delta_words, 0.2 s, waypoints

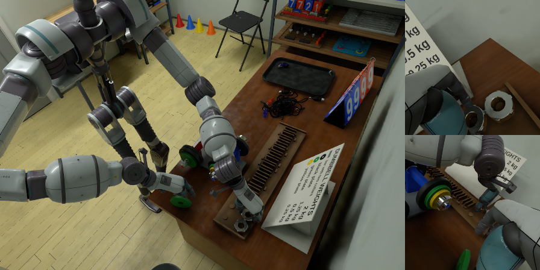R -187 957 527, 3 99 14, 98 -1 -20, 73, tips 21 -6 153, 21 121 155, 9 55 93. L 99 1058 463, -1 100 0, -81 -1 58, 30, tips 21 -21 154, 22 -90 155, 9 -54 93. Base. Camera 1090, -7 75 65, 100 9 0

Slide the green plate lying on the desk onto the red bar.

R near 1 tipaway 0 close 1t500501500i500500500m500500499 L right 2 up 4 tipright 1 close 17t501489497i501510497m499500500 B500500500
